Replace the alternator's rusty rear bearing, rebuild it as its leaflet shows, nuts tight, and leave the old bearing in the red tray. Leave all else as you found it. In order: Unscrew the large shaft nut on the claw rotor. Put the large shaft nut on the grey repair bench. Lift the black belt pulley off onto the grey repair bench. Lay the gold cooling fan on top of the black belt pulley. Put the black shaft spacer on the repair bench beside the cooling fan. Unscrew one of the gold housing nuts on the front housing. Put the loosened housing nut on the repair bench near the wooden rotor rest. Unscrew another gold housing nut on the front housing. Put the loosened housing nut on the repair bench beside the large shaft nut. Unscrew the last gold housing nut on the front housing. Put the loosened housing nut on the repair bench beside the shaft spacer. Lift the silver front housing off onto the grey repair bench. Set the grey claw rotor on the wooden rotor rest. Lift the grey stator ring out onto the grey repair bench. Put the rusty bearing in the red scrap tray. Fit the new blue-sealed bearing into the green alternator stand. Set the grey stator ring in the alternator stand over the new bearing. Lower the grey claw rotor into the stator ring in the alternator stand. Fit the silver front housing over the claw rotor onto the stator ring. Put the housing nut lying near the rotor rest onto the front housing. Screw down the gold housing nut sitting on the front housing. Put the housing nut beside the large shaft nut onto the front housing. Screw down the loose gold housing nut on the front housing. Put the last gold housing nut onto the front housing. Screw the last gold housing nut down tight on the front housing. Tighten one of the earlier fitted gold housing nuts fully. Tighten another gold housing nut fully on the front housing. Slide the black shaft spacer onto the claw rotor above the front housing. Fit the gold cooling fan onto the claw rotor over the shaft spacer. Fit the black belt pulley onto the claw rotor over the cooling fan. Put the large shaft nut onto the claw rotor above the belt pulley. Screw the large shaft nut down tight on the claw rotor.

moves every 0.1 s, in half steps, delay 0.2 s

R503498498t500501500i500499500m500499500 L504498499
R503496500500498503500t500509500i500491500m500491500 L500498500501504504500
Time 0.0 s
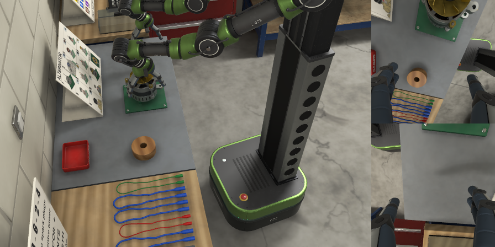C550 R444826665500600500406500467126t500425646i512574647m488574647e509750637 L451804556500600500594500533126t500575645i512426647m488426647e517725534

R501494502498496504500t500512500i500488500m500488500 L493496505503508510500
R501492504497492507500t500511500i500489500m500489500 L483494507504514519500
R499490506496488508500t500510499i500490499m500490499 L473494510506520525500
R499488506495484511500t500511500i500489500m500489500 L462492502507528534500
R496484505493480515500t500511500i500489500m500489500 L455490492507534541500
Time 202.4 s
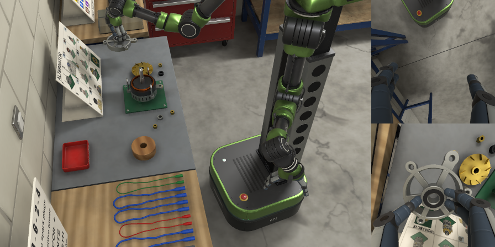C550 R407819670501600498562498421041t500470645i512529647m488528646e499783638 L584836450500600500596500471126t500575645i512426647m488426647e595800534

R503448498
R502490499
R503534500
R503568500
R504596499
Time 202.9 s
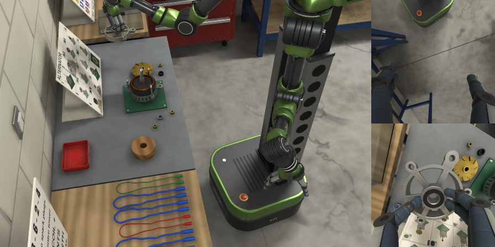C550 R407810669501600498562498421041t500470645i512529647m488528646e497781638 L584836450500600500596500471126t500575645i512426647m488426647e595800534

R503612498
R503620498
R503620498
R504606499
R504590499
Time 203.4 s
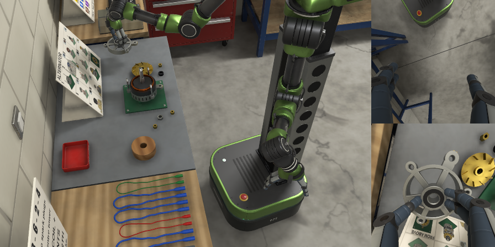C550 R407834669502600498562497421041t500470645i512529647m488528646e501784637 L584836450500600500596500471126t500575645i512426647m488426647e595800534

R503568500
R502548499
R502530499t500518495i500483495
R502520499t500514497i500487497m500488497
Rt500505499i500496499m500496499
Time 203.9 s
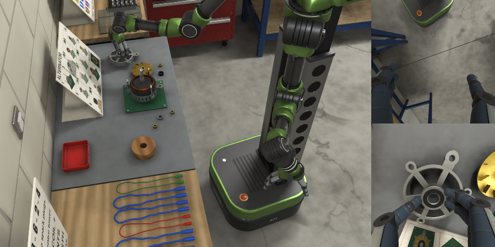C550 R407849669502600498562497421041t500470645i512529646m488528646e501784637 L584836450500600500596500471126t500575645i512426647m488426647e595800534

R503502500500502500500t500499500i500501500m500501500
Rt500498500i500502500m500502500
Rt500497500i500503500m500503500
Rt500496500i500504500m500504500
Rt500495500i500505500m500505500
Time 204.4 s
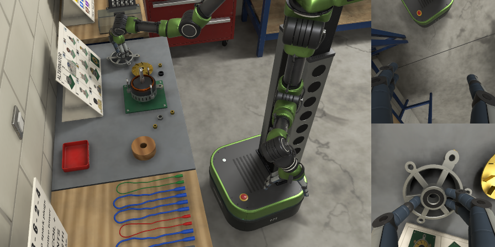C550 R407851670502600498561498421047t500467645i512531647m488531646e501784637 L584837450500600500596500471126t500575645i512426647m488426647e595800534

Rt500495500
Ri500502500
R502498499
R502496499t500498501
R502486499
R503470498t500503500i500496500m500496500
R507446493t500512500i500488500m500488500
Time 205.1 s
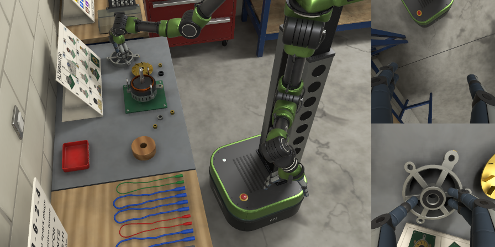C550 R407851669502600498561498421057t500461645i512535647m488535646e501784637 L584837450500600500596500471126t500575645i512426647m488426647e595800534

R510426483t500512500
R521410461t500511500i500495500m500495500
R530404439500498500500t500505500i500496500m500496500
R541406419t500503499m500498500
R548414405499496498500t500508497i500492498m500493498
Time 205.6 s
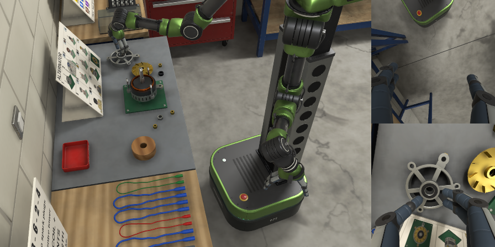C550 R409838665501600498561498421034t500474646i512525647m488525646e504787634 L584836450500600500596500471126t500575645i512426647m488426647e595800534

R552424397t500504499i500498499m500498500
R554432393t500499501i500501501m500501501
R556440389499498498500i500503501
R557444386498496497500
R558450385
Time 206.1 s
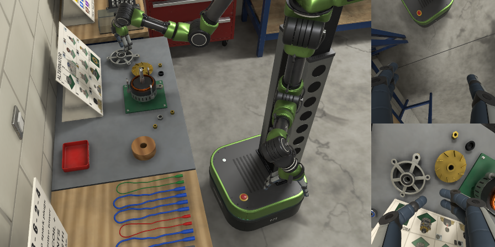C550 R419821645501600498563498422027t500478645i512522646m488522646e512792627 L584837450500600500596500471126t500575645i512426647m488426647e595800534

R557454383
R559460382499496498500
R558464381
R557472386499496498500
R552480394
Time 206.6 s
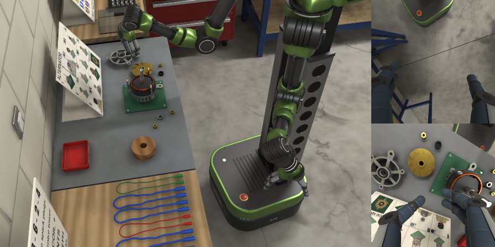C550 R431811620502600498565497424030t500476646i512523647m488523647e518794619 L584837450500600500596500471126t500575645i512426647m488426647e595800534

R543494416
R534510437497498500500
R521530463
R510552483
R504576495499500498500
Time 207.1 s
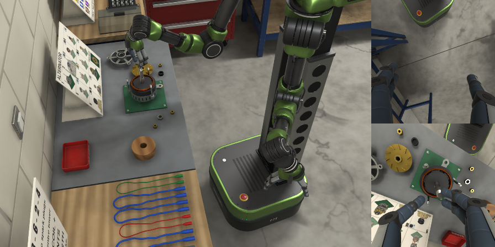C550 R440809601502600497566496425030t500476646i512523647m488523647e522795614 L584837450500600500596500471126t500575645i512426647m488426647e595800534

R501592502
R501590502
R501576502
R503556500
R503538500
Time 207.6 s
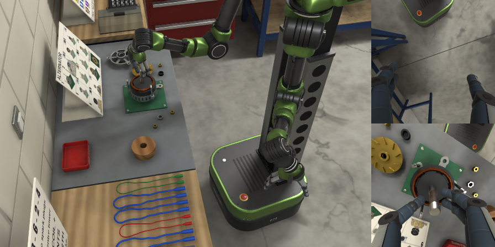C550 R441826600503600497566495425030t500476646i512523647m488523647e528797616 L584837450500600500596500471126t500575645i512426647m488426647e595800534

hold
R501508502
hold
hold
hold
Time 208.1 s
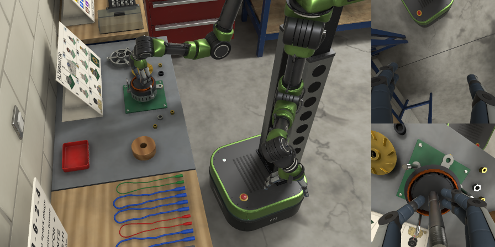C550 R441832600503600497566495425030t500476646i512523647m488523647e529798616 L584837450500600500596500471126t500575645i512426647m488426647e595800534

hold
hold
R502500503
hold
hold
R501498502
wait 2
Rt500505500i500495500m500494500
R500498500
Rt500505500i500495500m500494500
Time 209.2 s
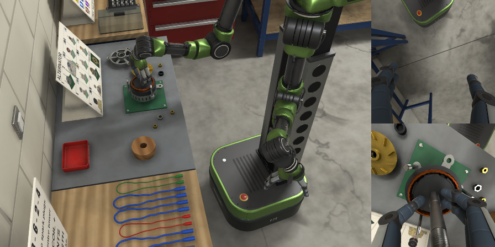C550 R441832600503600497566495425030t500476646i512523647m488523647e529798616 L584837450500600500596500471126t500575645i512426647m488426647e595800534

Rt500505500i500495500m500494500
R501500502t500505500i500495500m500494500
Rt500505500i500495500m500494500
Rt500505500i500498500m500494500
Rt500506497i500495498m500494497
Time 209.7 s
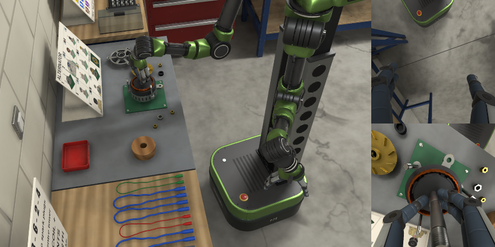C550 R440832600503600497566495425014t500484646i512516647m488514647e529798616 L584837450500600500596500471126t500575645i512426647m488426647e595800534

Rt500520490i500484493m500484492
Rt500526485i500478490m500479489
hold
Rt500524487
Ri500478490
Rt500525486m500479490
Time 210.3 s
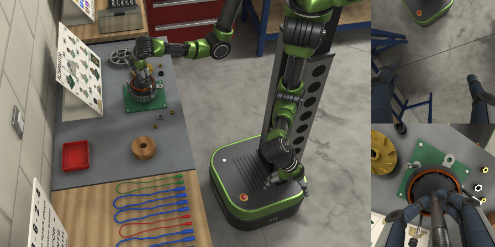C550 R440832600503600497566495425007t500488644i512514646m488511646e529798616 L584837450500600500596500471126t500575645i512426647m488426647e595800534

hold
Rt500526485i500477489
Rt500527485i500476489m500478489
Rt500527484i500476488
Rt500528484i500475488m500477489
Rt500528483m500477488
Rt500529482i500474487m500476487
R501492502m500475487
R501486502t500530481i500473486
R501478502t500531481i500472486
R501470502t500532479i500471484m500473485
R502456499
R502444499
R502424499
R501414502
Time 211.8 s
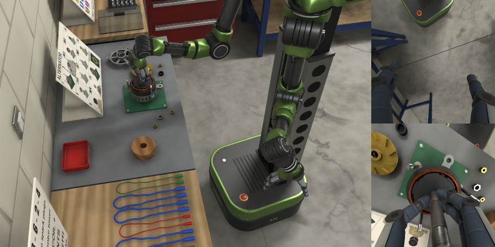C550 R440829600503600497566495425007t500488644i512514646m488511646e528797616 L584837450500600500596500471126t500575645i512426647m488426647e595800534

R501406502
R502406499
R503418493
R503432483
R507452461
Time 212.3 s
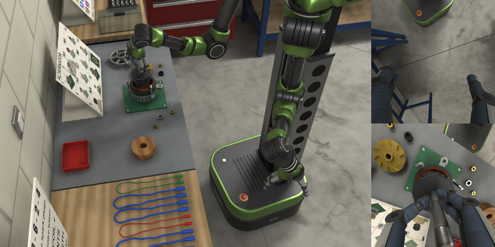C550 R440813600503600497566496425007t500488644i512514646m488510646e523795614 L584837450500600500596500471126t500575645i512426647m488426647e595800534

R507464434
R507476407499500498500
R508484387
R509492374496498498500
R511496370
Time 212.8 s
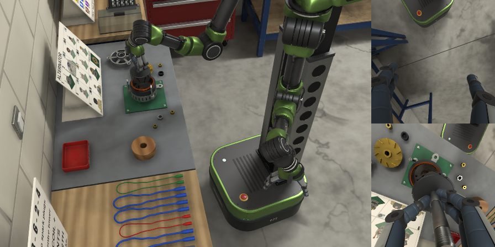C550 R441807588503600497566495425007t500488644i512514646m488510646e518793607 L584837450500600500596500471126t500575645i512426647m488426647e595800534

R512498369
R511500370i500472485
R510504368497500500500
R508508369
R509510371496498498500
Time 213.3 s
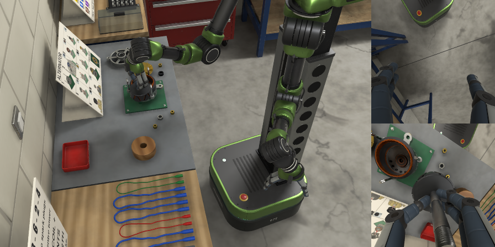C550 R442809560504600496567494426007t500488644i512514646m488510646e515787595 L584837450500600500596500471126t500575645i512426647m488426647e595800534

R510514373
R510518375
R510522380497500500500
R508528394
R506532415496500498500
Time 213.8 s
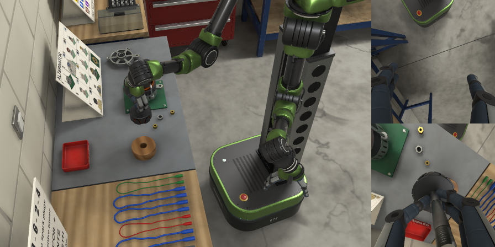C550 R444815532505600495567492426007t500488644i512514646m488510646e511779580 L584837449500600500596500471126t500575645i512426647m488426647e595800534

R505532448
R503526476
R501514494
hold
hold
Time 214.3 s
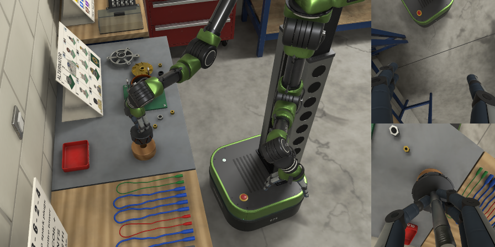C550 R445824517507600494567491426007t500488644i512514646m488510646e510773574 L584837449500600500596500471126t500575645i512426647m488426647e595800534

hold
hold
R501496504
R499504506499500498500
R499512506
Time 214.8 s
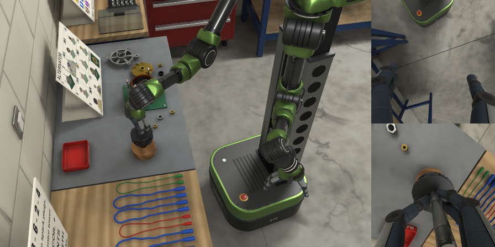C550 R445825517506600493567491426007t500488644i512514646m488510646e510773574 L584837449500600500596500471126t500575645i512426647m488426647e595800534

R501518504
R501524502
R502532503
R502528503
R502522503
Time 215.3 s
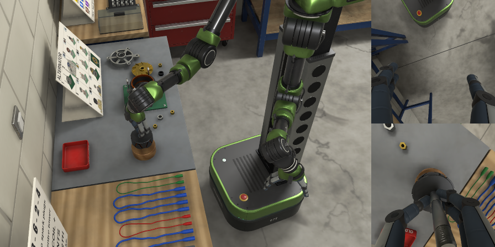C550 R444831517507600493567490426007t500488644i512514646m488510646e509773574 L584837449500600500596500471126t500575645i512426647m488426647e595800534

R501510502
R501512502t500525486i500478490m500479490
Rt500509496i500492497m500493497
Rt500499500i500501500m500501500
Rt500498500i500502500m500502500
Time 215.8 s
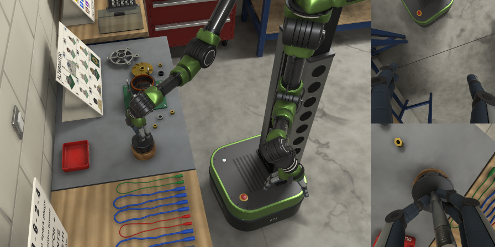C550 R444837517507600493567490426008t500488644i512514646m488511646e509772573 L584837449500600500596500471126t500575645i512426647m488426647e595800534

Rt500497500i500503500m500503500
Rt500497500i500503500m500504500
Rt500493501i500506500m500509500
Ri500504500
Ri500502500m500505500
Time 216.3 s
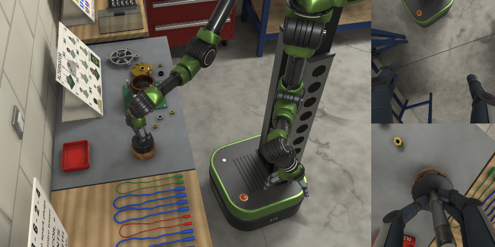C550 R444837517507599493567490426016t500483644i512519647m488515646e509772573 L584837449500600500596500471126t500575645i512426647m488426647e595800534

hold
hold
Rt500499500
hold
R501498504
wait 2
R502498503
hold
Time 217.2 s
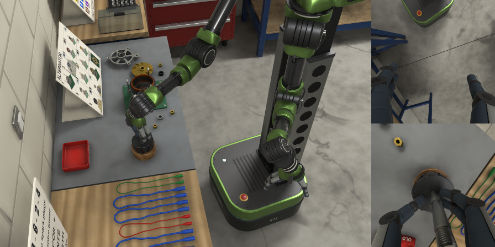C550 R444837518507599493567490426027t500477645i512522647m488521646e509772574 L584837450500600500596500471126t500575645i512426647m488426647e595800534

hold
R502486503t500496500i500504500m500505500
R502470503t500487500i500512500m500513500
R502442503t500480500i500520500m500520500
R501420502t500475500i500525500m500525500
R501406502t500473500i500528500m500527500
R501404504t500473500i500528499m500528500
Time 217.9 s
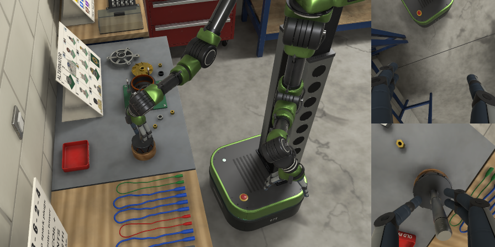C550 R444831518507599493567490426056t500463646i512536647m488536647e509773574 L584837449500600500596500471126t500575645i512426647m488426647e595800534

R501416509500498500500t500478500i500522499m500522500
R500434517t500484499i500517499m500517499
R499456540501494502500
R499470567501490502500t500496500
R499482599502484503500
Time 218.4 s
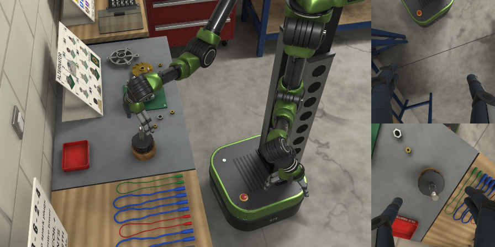C550 R444814519507600493568490427126t500427646i512572647m488572647e509773575 L584837449500600500596500471126t500575645i512426647m488426647e595800534

R497490620502480503500
R497496634504478502500
R496500640504478502500
R496506640504478502500
R496508640502478503500
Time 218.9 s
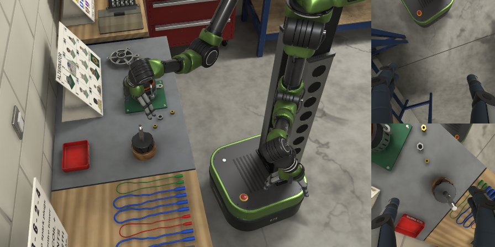C550 R443811541506600495577492436126t500425646i512574647m488574646e514785589 L584837450500600500596500471126t500575645i512426647m488426647e595800534

R496512640503478505500
R498514639503478505500
R498518639503478505500
R497522637502478503500
R496528633502480503500
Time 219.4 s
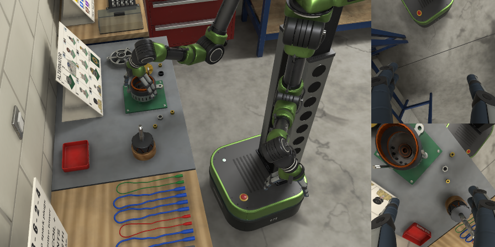C550 R442813571504600497586496449126t500425646i512574647m488574646e523794606 L584837450500600500596500471126t500575645i512426647m488426647e595800534

R496532623502482503500
R497538600502484503500
R500544573502488503500
R501558543
R502570520
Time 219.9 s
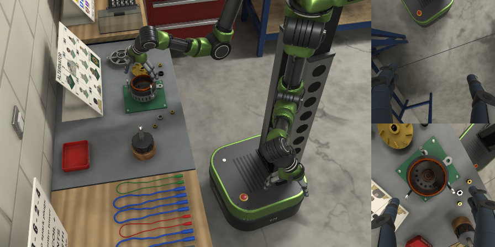C550 R441820596502600499592498462126t500425646i512574647m488574646e532798617 L584837450500600500596500471126t500575645i512426647m488426647e595800534

R502574506
R503570500
R502556499
R503540500t500504500i500495500m500495500
R501522502t500505500
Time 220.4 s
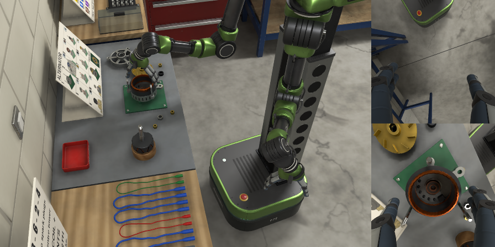C550 R441834600501600500593499464126t500425646i512574647m488574646e537800619 L584837450500600500596500471126t500575645i512426647m488426647e595800534

R501508502498498501500i500496500m500495500
R501500502500500500500t500504500i500496500m500495500
Rt500504500i500495500m500499500
Rt500501500i500499500m500499500
Rt500508502i500494502m500492502
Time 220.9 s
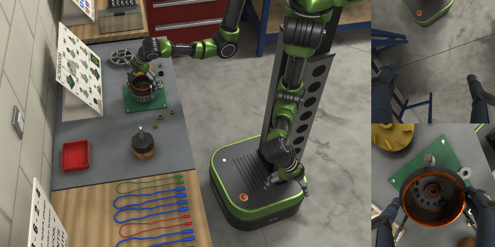C550 R441838600501600500593499464121t500430646i512569647m488568646e537800620 L584837450500600500596500471126t500575645i512426647m488426647e595800534

Rt500518504i500487504m500484504
Rt500525504i500480504m500479504
hold
Rt500524503i500480503m500479503
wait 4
R502498499
hold
hold
R502486499
R503472500
R503446500
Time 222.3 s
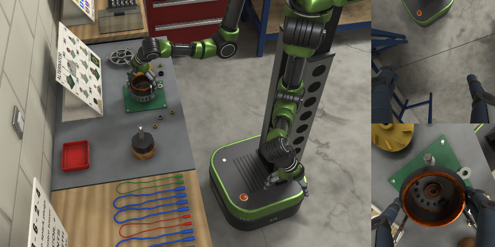C550 R441838600502600500593498464117t500433646i512567647m488567647e537800619 L584837450500600500596500471126t500575645i512426647m488426647e595800534

R501420502
R501394502
R502386499
R500394493
R499414481500502500500
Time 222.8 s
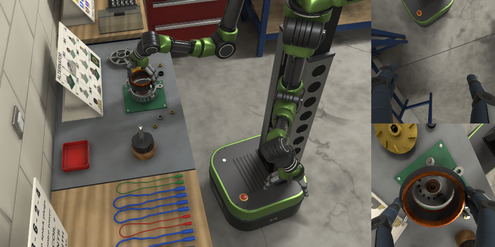C550 R441825600501600500593499464117t500433646i512567647m488567647e533799618 L584837450500600500596500471126t500575645i512426647m488426647e595800534

R493442456500504500500
R488468428500508500500
R484496401500510500500
R481518386500512500500
R480540382498512501500
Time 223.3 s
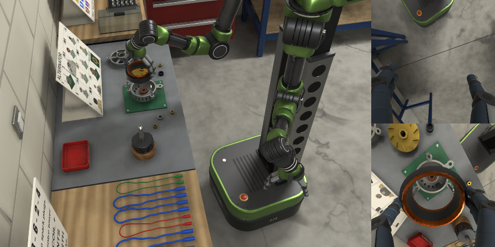C550 R439812592501600500592499461117t500433646i512567647m488567647e525796613 L584837450500600500596500471126t500575645i512426647m488426647e595800534

R481554383498512501500
R484568394498512501500
R485580403498512501500
R488592418498510501500
R490600431498508501500
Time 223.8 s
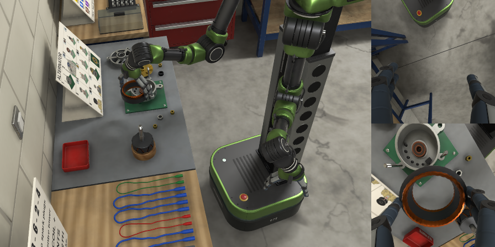C550 R435824567501600500588499453117t500433646i512567647m488567647e519792603 L584837450500600500596500471126t500575645i512426647m488426647e595800534

R492598451
R496590471
R498570487
R500552497
R501532502
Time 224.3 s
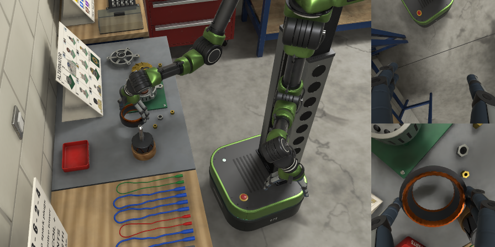C550 R433845555501600500586499449117t500433646i512567647m488567647e517789597 L584837450500600500596500471126t500575645i512426647m488426647e595800534

R502524503500502500500t500518503i500486503m500485503
Rt500506501i500495501m500495501
R501502502t500499500i500501500m500501500
Rt500498500i500502500m500502500
Rt500497500i500503500m500503500
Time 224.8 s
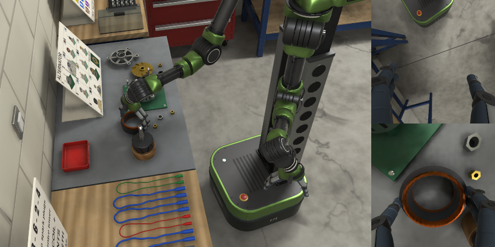C550 R432852554501600499586499448118t500432645i512568647m488568646e516789597 L584837450500600500596500471126t500575645i512426647m488426647e595800534

Rt500497501i500504501m500504501
Ri500502501
Rt500498500i500501500m500501500
Rt500498500
R501492502
R501480502
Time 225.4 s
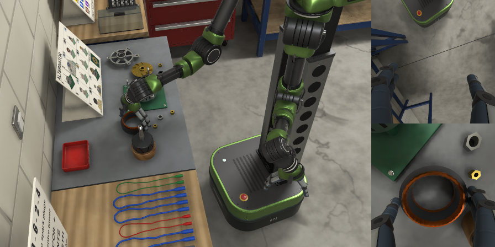C550 R432852554501600499585499448126t500427646i512572647m488572647e516789597 L584837450500600500596500471126t500575645i512426647m488426647e595800534

R502464503t500509500i500493500m500492500
R501444504t500511500i500489500m500488500
R497428517t500511500i500489500m500488500
R488416535500498500500t500510499i500490499m500489499
R480412558500494500500t500510499i500490499m500489499
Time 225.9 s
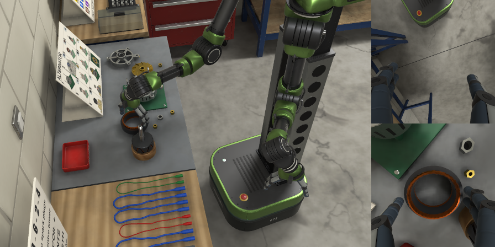C550 R432844555501600499585499448108t500436646i512562647m488561647e517789597 L584837450500600500596500471126t500575645i512426647m488426647e595800534

R477414578500492500500t500510500i500489500m500488500
R481418594500490500500t500512500i500488500m500487500
R491424605500490500500t500512500i500488500m500487500
R505436611500488500500t500511500i500488500m500488500
R523450616500486500500t500512500i500488500m500489500
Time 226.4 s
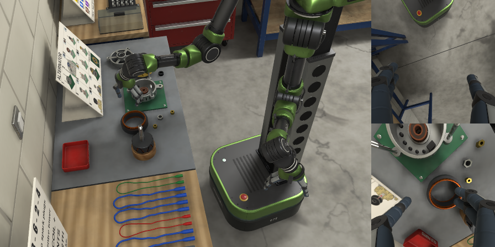C550 R428827571501600499588499453074t500453646i512545647m488543646e517791604 L584837450500600500596500471126t500575645i512426647m488426647e595800534

R540474611500486500500t500511500i500490500m500495500
R554502604503488500500t500505500i500495500m500495500
R557536587503490500500i500499500m500499500
R553568568502492499500t500506498i500495499m500494499
R541586547500494500500t500501500i500499500m500499500
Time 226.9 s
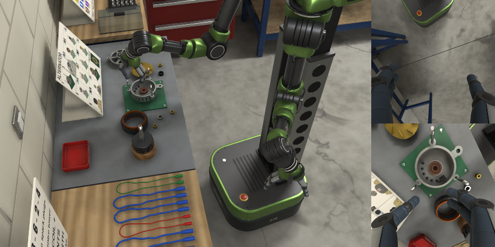C550 R436823593501600500592499461052t500465646i512534647m488533646e528797615 L584837450500600500596500471126t500575645i512426647m488426647e595800534

R526590526t500509498i500493499m500494499
R515580514t500499501i500500501m500501501
R506562505i500501500
R504540502
hold
